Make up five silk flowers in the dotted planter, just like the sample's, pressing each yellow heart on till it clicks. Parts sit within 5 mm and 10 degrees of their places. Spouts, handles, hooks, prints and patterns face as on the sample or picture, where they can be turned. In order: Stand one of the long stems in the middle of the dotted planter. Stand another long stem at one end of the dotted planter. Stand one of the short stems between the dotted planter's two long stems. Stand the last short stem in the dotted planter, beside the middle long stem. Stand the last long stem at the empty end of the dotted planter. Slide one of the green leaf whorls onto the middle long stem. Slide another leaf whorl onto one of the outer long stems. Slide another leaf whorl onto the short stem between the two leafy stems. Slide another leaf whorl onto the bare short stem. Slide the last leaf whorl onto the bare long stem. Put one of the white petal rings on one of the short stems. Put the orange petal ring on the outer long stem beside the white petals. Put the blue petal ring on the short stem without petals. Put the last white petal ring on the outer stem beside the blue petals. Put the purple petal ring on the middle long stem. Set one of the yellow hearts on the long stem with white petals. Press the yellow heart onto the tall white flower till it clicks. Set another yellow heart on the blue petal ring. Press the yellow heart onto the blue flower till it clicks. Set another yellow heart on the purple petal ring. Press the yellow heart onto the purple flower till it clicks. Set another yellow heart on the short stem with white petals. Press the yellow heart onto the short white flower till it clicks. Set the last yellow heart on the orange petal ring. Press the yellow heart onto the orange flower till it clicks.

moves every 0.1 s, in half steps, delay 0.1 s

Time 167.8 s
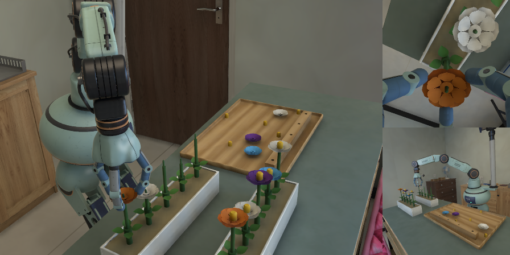C527 R462625420501600500587499450050t500468646i529516647m471517647e439554504

hold
R500500500t500501500i499499500m501499500
R500502500t500501500i499500500m501500500
Rt500498500i502501500m498501500
R500496500t500496500i504502500m496502500
R502474502t500495500i504502500m496502500
R506452508t500496500
R526452536
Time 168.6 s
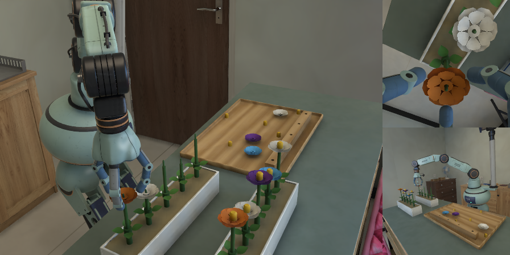C527 R462623420501600500587499450057t500464647i532518647m468518647e439553504

R547462565t500496500i503502500m497502500
R559476583500502500500t500497500
R563486585
R563494585
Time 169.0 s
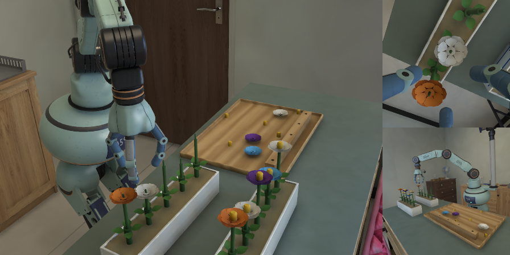C527 R471614432501600499586499450064t500460647i534520647m465520647e442542515

R563498587
R565502587502502500500
R563504587
R563508585502502500500
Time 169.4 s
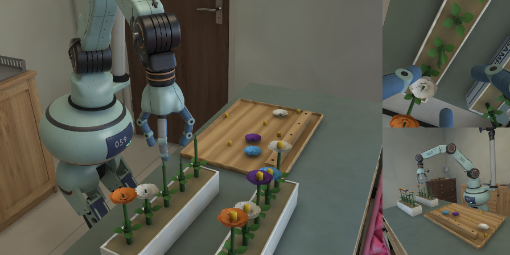C527 R485614452501600499586499449066t500459647i535520647m464520647e446532528

R563510585
R563512585500502500500
R561514585
R563518585502502498500
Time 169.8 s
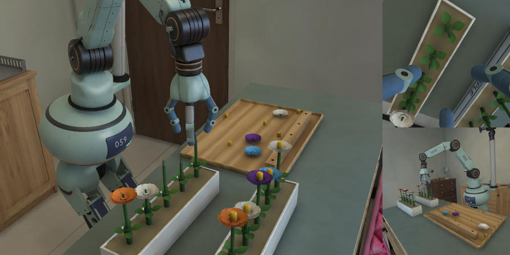C527 R498616470500600499585499448066t500459647i535520647m464521647e450526538

R563520583
R561522583502502500500
R561524583
R561528583
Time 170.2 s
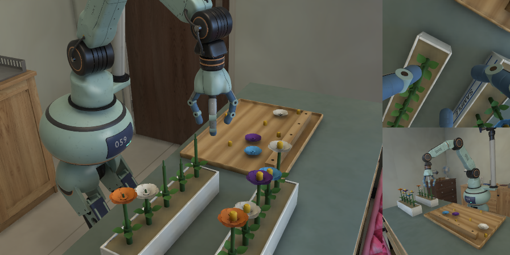C527 R512620489500600499584499446066t500459647i535520647m464521647e454525546

R561532581500502500500
R559538581
R557542579502502498500
R555546577502502498500
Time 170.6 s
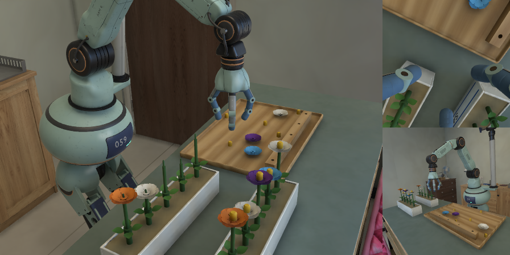C527 R525628507500600499584500445066t500459647i535520647m464521647e460526551

R555552573
R553562569502502500500
R547568563
R539578553500502498500
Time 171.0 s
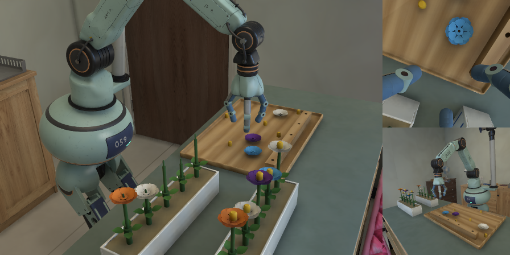C527 R537639524500600500583500444066t500459647i535520647m464521647e469531554

R531584542
R520574526
R510558512
R502532504
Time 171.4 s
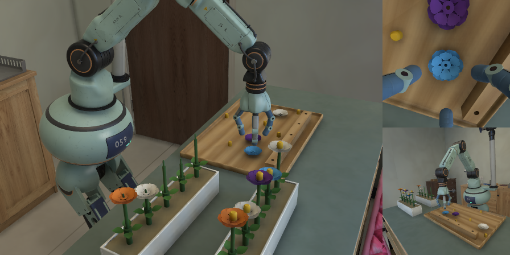C527 R544656533500600499582500443066t500459647i535520647m464521647e479540556

R498512500
hold
hold
R498504500
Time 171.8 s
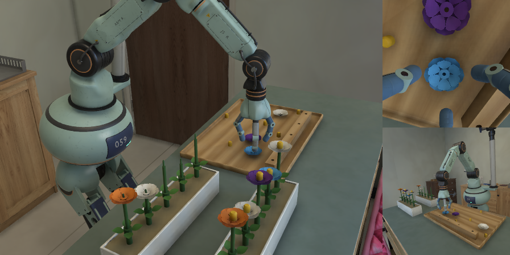C527 R544661534501600500582499443066t500459647i535520647m464521647e481542555

R496512502502502502500
R496524502
R498532500500500500500
R500530500
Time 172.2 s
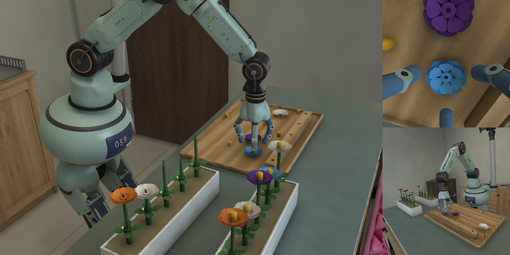C527 R543663534500600500582500443066t500459647i535520647m464521647e482543555

R500522500
R500512500
hold
hold
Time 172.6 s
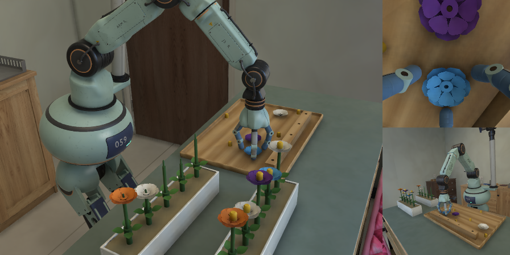C527 R543668534500600500582500443066t500459647i535520647m464521647e483546554

R500500500t500505500i496497500m505497500
hold
Rt500505500i495497500m505497500
Rt500505500i495498500m505497500
Rt500505500i495498500m505497500
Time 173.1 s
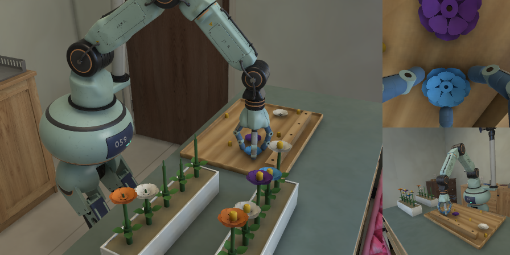C527 R543668534500600500582500443056t500464647i532518647m469518647e483546554

Rt500505500i495498500m505497500
Rt500501500i499499500m502499500
Rt500502499i497498498m504498498
R500488500
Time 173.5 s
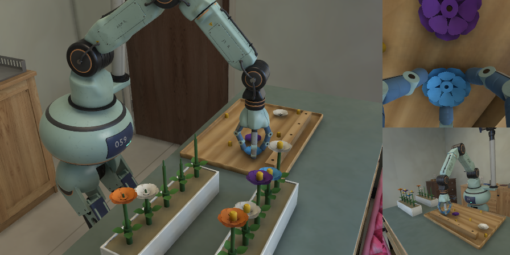C527 R543668534500600500582500443050t500467647i529517647m471516647e483546554

R498464498i497498499
R490440486m503498499
R476426470
R465422456500498502500
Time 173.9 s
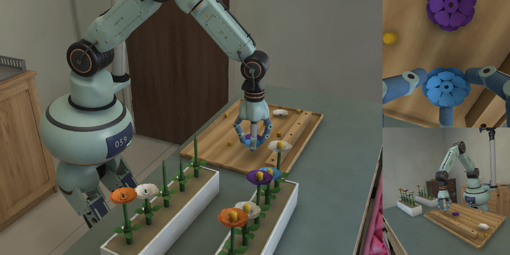C527 R542659532500600500582500443050t500467647i529516646m472516646e480542555

R457424447
R453430441500498500500
R451434439500498500500
R449436437500498502500
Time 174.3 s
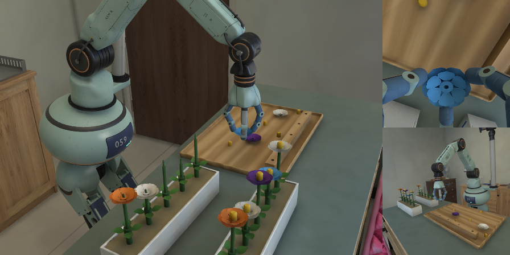C527 R532643520500600500583500444050t500467647i529516647m472516646e469532553

R449440433500498502500
R447444431500496500500
R445446431
R443448429498498502500
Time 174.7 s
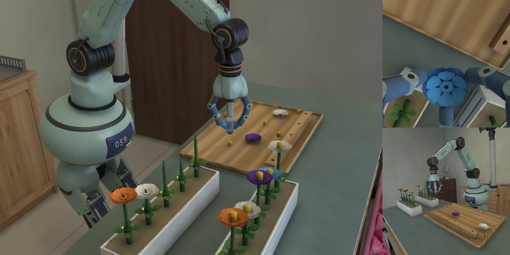C527 R521630505501600501584500446050t500467647i529516647m472516646e460526550

R443452429498498502500
R443454427
R441456427500498502500
R441460425
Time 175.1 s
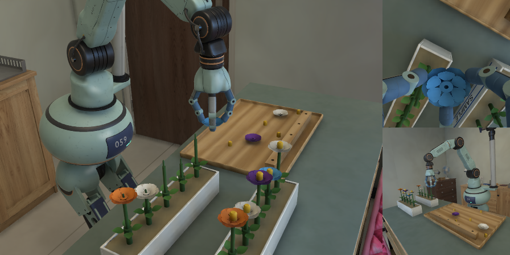C527 R508619489500600500585500447050t500467647i529516647m472516646e453524547

R441466425500498500500
R439476423500498500500
R441490423498498500500
R449506435498498502500
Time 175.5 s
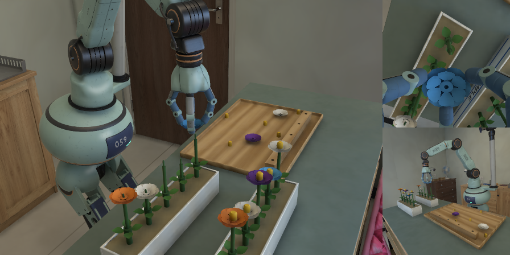C527 R495613472500600501586500449050t500467647i529516647m472516646e448524541

R467526458
R484530480
R496516494
hold
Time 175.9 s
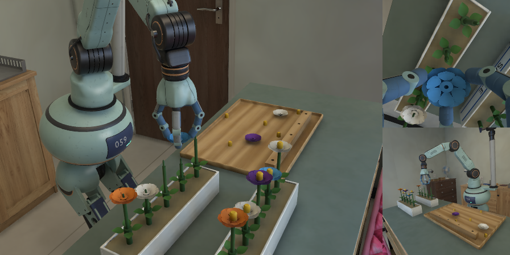C527 R489617464500600500586500449050t500467647i529516647m472516646e447527535

hold
hold
R502528508502498498500
R502556516
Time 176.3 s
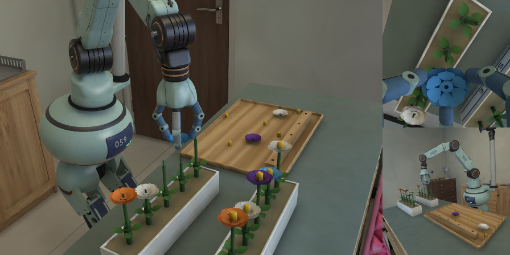C527 R489618464500600500586500449050t500467647i529516647m472516646e447527535

R502554512502500500500
R500536504
R500520500
hold
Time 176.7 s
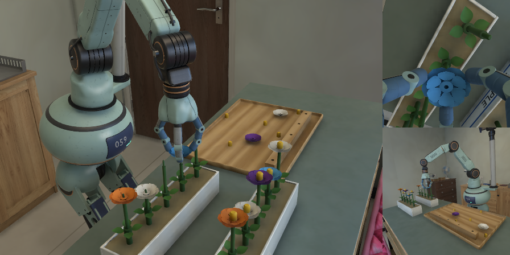C527 R489628467500600501586501450050t500467647i529516647m472516646e449529534

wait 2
R500500500
R500504500
R500512500
R500518500
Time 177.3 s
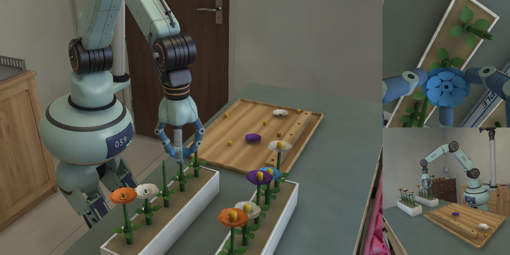C527 R489629466500600501586501450050t500467647i529516647m472516646e449529533

R500520500
R500520500
R500514500
hold
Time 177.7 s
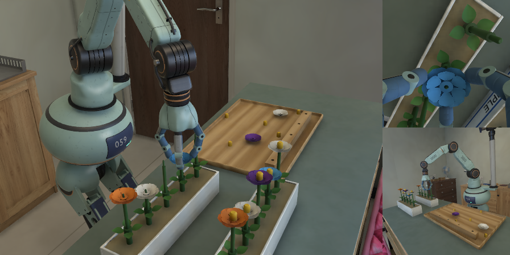C527 R489633466500600501586501450050t500467647i529516647m472516646e450530532

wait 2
Rt500501500i498499500m501499500
R500502500t500501500i499500500m501500500
Rt500498500i502501500m498501500
R500496502t500496500i504502500m496502500
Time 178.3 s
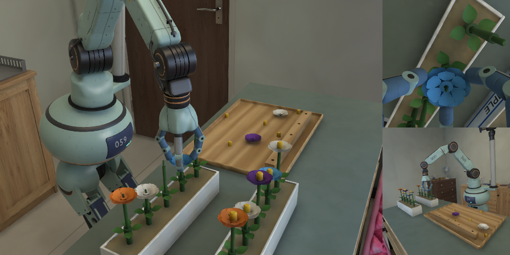C527 R489634466500600501586501450051t500467647i529517647m472516647e450530532

R502474502t500495500i504502500m496502500
R506456510m497502500
R525462538500502500500
R545480567500504500500t500497500i503502500m497502500
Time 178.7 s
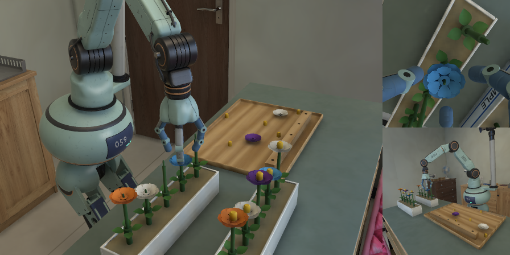C527 R490629467500600501586500450059t500462647i533518647m468518647e449529534

R555494583500506500500
R557504587500508500500
R557510587500510500500
R557512587502512500500
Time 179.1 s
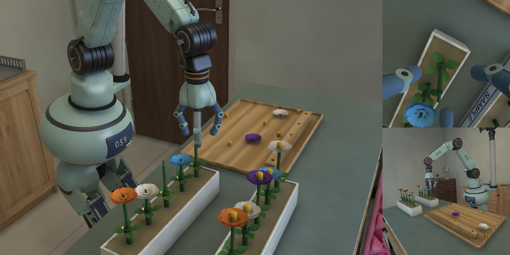C527 R502627486500600500584500445065t500459647i535520647m465520647e451524543

R557516587502510500500
R555516587500510500500
R555518585500512498500
R555518585502512498500
